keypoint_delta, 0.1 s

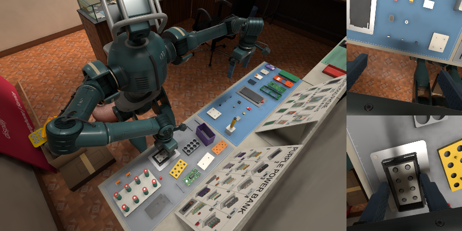R -34 734 362, 1 100 1, 65 0 -76, 49. L 308 544 691, 0 100 0, -75 0 -66, 110. Base. Camera 778, 0 79 61, 100 0 0

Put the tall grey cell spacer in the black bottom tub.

R500500500496500505504500496 B500500500
